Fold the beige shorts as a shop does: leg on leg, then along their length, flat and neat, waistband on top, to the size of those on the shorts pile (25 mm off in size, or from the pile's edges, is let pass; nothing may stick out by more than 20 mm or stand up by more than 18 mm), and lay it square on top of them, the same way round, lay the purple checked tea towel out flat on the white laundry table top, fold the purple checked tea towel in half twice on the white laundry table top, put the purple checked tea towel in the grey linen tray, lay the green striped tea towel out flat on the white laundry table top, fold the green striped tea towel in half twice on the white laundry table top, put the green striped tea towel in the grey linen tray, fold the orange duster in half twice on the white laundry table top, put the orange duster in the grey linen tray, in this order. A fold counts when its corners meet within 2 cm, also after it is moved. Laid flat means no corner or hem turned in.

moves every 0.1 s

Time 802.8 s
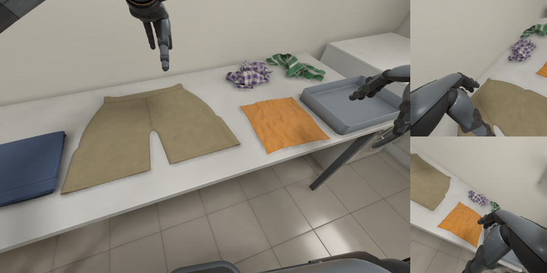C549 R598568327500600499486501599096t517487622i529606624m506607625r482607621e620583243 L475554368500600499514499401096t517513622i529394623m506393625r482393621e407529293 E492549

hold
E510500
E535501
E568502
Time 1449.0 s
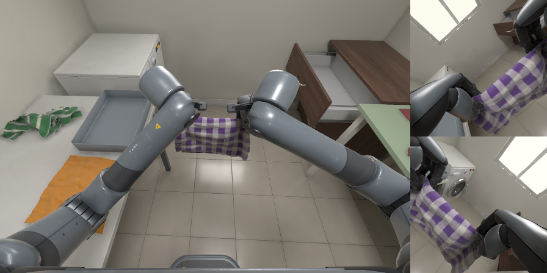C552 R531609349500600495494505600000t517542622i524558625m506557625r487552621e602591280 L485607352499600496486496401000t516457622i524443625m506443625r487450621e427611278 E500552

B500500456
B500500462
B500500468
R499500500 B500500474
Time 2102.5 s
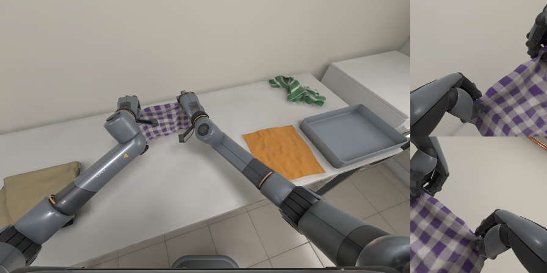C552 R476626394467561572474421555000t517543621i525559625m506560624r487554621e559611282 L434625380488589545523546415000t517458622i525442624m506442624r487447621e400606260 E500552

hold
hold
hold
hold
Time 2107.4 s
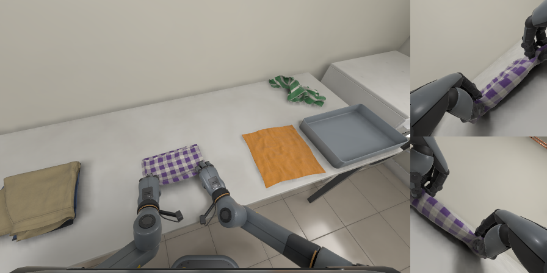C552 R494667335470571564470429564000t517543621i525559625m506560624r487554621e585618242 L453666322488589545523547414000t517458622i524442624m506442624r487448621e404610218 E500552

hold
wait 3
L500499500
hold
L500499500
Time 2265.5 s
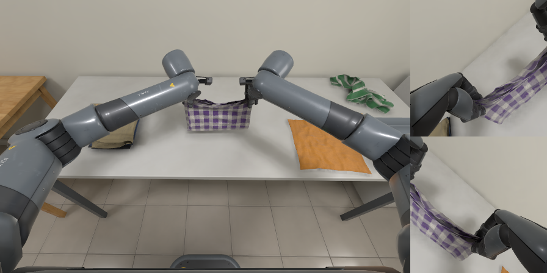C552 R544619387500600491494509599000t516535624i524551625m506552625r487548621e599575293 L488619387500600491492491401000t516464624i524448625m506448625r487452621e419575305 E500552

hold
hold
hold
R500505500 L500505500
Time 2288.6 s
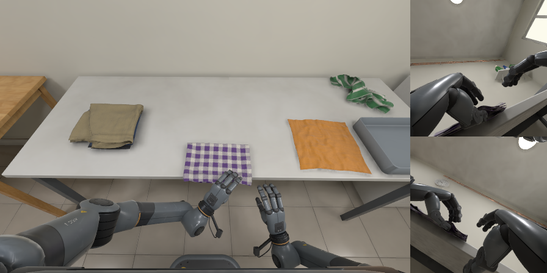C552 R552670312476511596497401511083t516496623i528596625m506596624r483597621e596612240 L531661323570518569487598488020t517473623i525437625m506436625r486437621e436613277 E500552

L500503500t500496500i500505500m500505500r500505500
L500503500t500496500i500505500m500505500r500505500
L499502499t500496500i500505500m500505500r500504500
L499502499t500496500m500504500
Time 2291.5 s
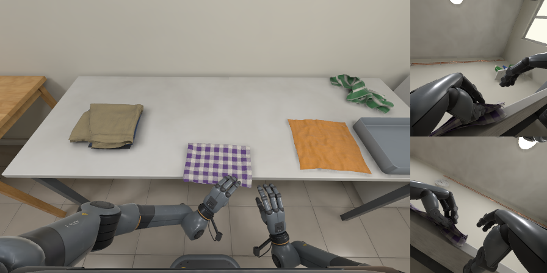C552 R552670312476511596497401511083t516496623i528596625m506596624r483597621e596612240 L530663321570518569487598488001t517463623i524446625m506445624r487452621e436614276 E500552

R496499503i500501500m500501500r500501500 L501500501
R495498505499501500500
R494498507t501499500i500501500m500502500r500501500 L500500502
R494498508499501499500i500501500m500501500 L500499502
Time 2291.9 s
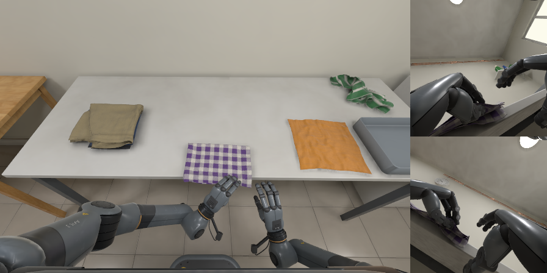C552 R550669314476512596498401512084t516496623i528597625m506597625r483597621e596612241 L531663322570518569487598488000t517463623i524446625m506445624r487452621e437614276 E500552

R493498508499502500500i500501500m500501500r500501500 L501499502
R493498508499502500500t500499500
R494498508i500501500m500501500r500502500 L501500501
R495498508499501500500r500501500 L501500502
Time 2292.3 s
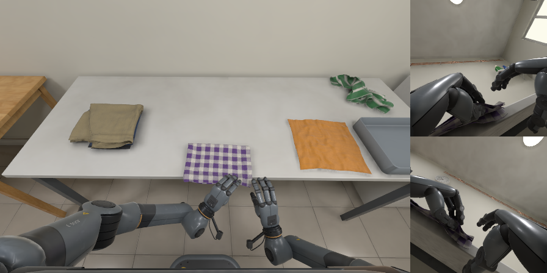C552 R548668318479513597497401513087t517495623i528598625m506598625r483598621e595613242 L531663322570518569487598488000t517463623i524446625m506445624r487452621e437614276 E500552

R494499508499501500500m500501500
R494499509 L500500502
R495499510 L500500502
R495499511 L501499502
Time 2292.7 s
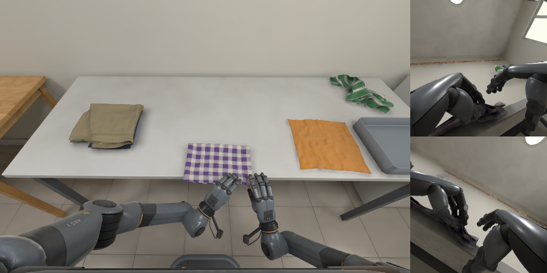C552 R545668322480514597497401514088t517495623i528599625m506599625r483599621e594613244 L531663323570518569487598488000t517463623i524446625m506445624r487452621e438614276 E500552

R494499511 L501499502
R494499511 L501500502
R495499511 L501500502
R496499509500501500500 L501499502
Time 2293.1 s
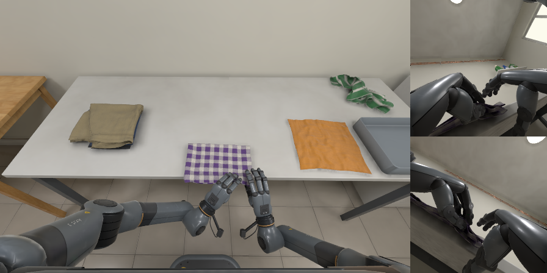C552 R543667327480514597497401514088t517495623i528599625m506599625r483599621e592614247 L532662324570518569487598488000t517463623i524446625m506445624r487452621e438614277 E500552

R496499507t500501500i500498500m500499500r500499500
R498499504 L501500501
R500498502t500504500i500497500m500497500r500498500
R500497500t500504501m500499500r500497500
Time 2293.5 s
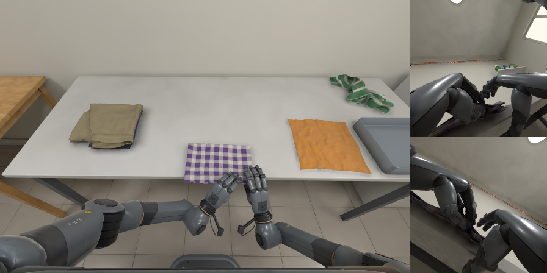C552 R542667329480514597497401514084t517496623i528597625m506598625r483598621e592614247 L532662325570518569487598488000t517463623i524446625m506445624r487452621e439614277 E500552

R500496500t500508501i500496501m500498500r500496500 L500500500
R500497499t500501500i500499500
R500498499t500505500i500497500m500498500
Rt500498499i500500499m500498500
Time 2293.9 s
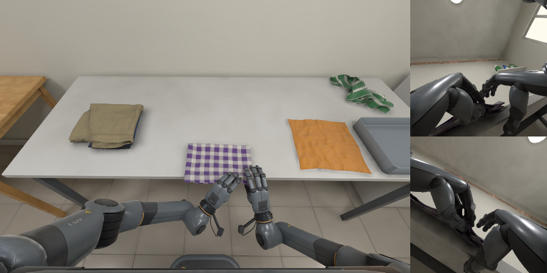C552 R542666329480514597497401514077t517501624i528594625m506596625r483594621e593614247 L532662325570518569487598488000t517463623i524446625m506445624r487452621e438614277 E500552

hold
Ri500501500
hold
Rt500501500i500499500m500499500r500499500
R500499499t500501500i500499500
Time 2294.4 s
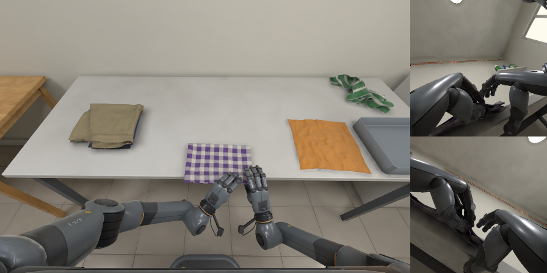C552 R542666329480514597497401514077t517500623i528593625m506594624r483594621e593614247 L532662325570518569487598488000t517463623i524446625m506445624r487452621e438614277 E500552

R500499498t500503500i500497500m500497500r500498500
R500499496t500505500m500499500r500498500
R500498495t500509501i500495501m500498500r500496500
R500497495t500502500i500499500
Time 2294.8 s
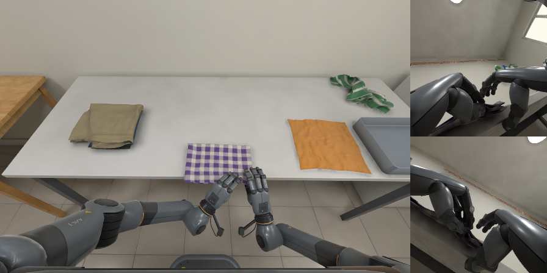C552 R542665327481514597497401514068t517506624i527590625m506592625r483591621e594613246 L532662325570518569487598488000t517463623i524446625m506445624r487452621e438614277 E500552

R500497496t500505500i500497500m500498500r500495500
R500497497t499500500i500499500m500498500r500499500
R500497497t500503500i500495500m500495500r500496500
R500496497m500495500r500496500
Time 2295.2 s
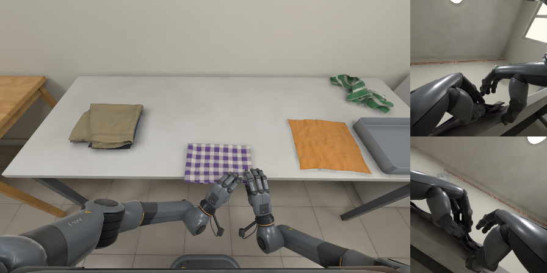C552 R542663326480514597498401514063t517508624i527587625m506589625r484587621e595613245 L532662325570518569487598488000t517463623i524446625m506445624r487452621e438614277 E500552

R500495498t500504500i500496500m500495500r500495500
R500496498i500496500m500495500r500496500
R500496499t500502500i500499500m500499500r500495500
R500497499t500508500i500496500m500498500r500496500
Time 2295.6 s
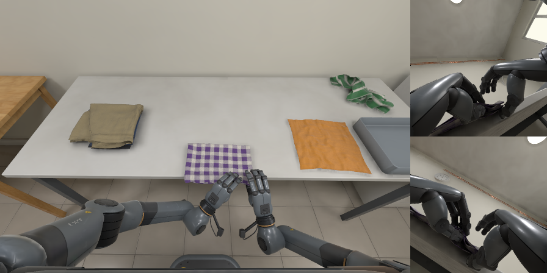C552 R542662325481514597497401514056t517511624i527583625m506584625r484582621e597612244 L532662325570518569487598488000t517463623i524446625m506445624r487452621e438614277 E500552

R500498500t500499500i500500499r500498500
R500499500t500506500i500496500m500497500r500497500
Rt500498500i500499500r500501500
Rm500498500
Ri500501500
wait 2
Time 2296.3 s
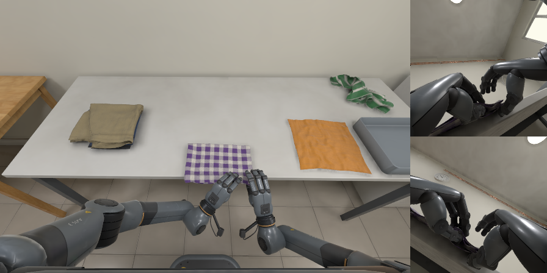C552 R542661325481514597497401514052t517513624i527581625m506581625r484581621e597611244 L532662325570518569487598488000t517463623i524446625m506445624r487452621e438614277 E500552

L500499501500499500500
L500499501500498500500
L500499501500496500500
L501498501500495500500
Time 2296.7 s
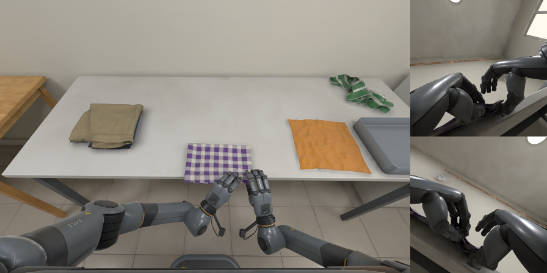C552 R542661325480514597497401514052t517513624i527581625m506581625r484581621e597611244 L532662325567518572488598487000t517463623i524446625m506445624r487452621e439614276 E500552

L501498501500494500500
L501498502500494500500
L501498502500494500500
L500498502500494500500
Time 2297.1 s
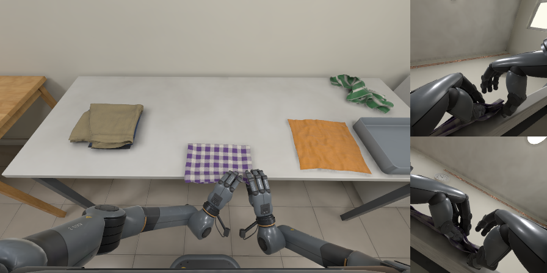C552 R542661325480514597497401514052t517513624i527581625m506581625r484581621e597611244 L532661326560518578489598486000t517463623i524446625m506445624r487452621e440616274 E500552

L500498502500494500500
L501498501500495500500
L501499501500495500500
L501499501500495500500
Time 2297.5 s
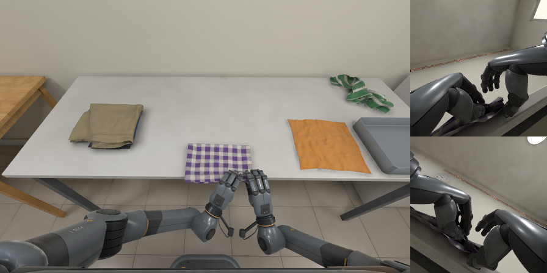C552 R542661325480514597497401514052t517513624i527581625m506581625r484581621e597611244 L532660327554518582490598485000t517463623i524446625m506445624r487452621e441617272 E500552

L501499501
L500499501500498500500
hold
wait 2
Rt500501500i500499500m500499500r500499500
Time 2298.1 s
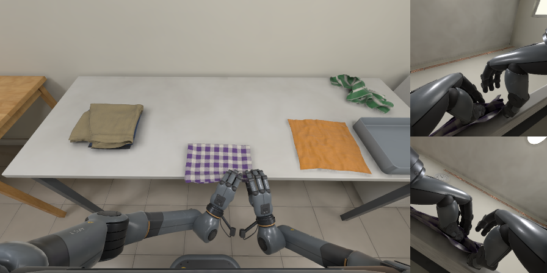C552 R542661325480514597497401514052t517513624i527581625m506581625r484581621e597611244 L532660327552518584491598485000t517463623i524446625m506445624r487452621e442617271 E500552

Rt500502500i500497500m500497500r500498500 L500501499500501500500
R500499500t500504500i500498500m500499500r500494500 L500502499500502500500
Rt500502500i500498500m500498500r500498500 L500502499500503500500
Rt500503500i500498500r500495500 L500502499500503500500
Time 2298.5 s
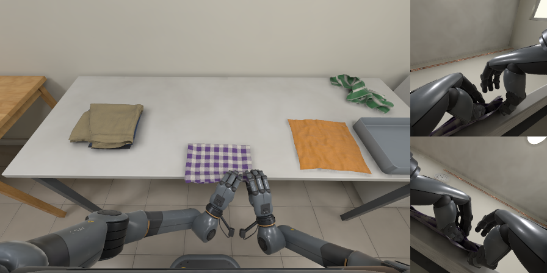C552 R542661325480514597498401514047t517515624i526579625m506579625r485577621e597611244 L532661327554518582490598485000t517463623i524446625m506445624r487452621e442617271 E500552

R500500499t500507499i500495499m500497499r500496500 L499502499500502500500
R500499499500500499500t500500499i500499500m500499500r500498500 L499502499500502500500
Rt500505500i500497500m500498500r500497500 L500501499500502500500
Rt500499501i500499501r500501500 L500501499
